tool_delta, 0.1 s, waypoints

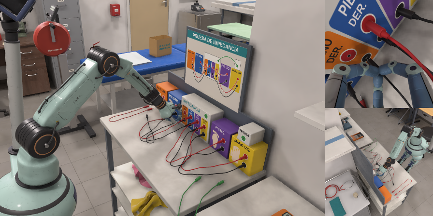R 95 777 1317, 60 77 20, -62 61 -49, 2, tips 0 -9 130, 9 3 133, -8 3 133. Camera 1677, 0 47 88, 100 -1 0

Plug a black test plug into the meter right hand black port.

R500500501500500500498t500500500i494499496m508498495
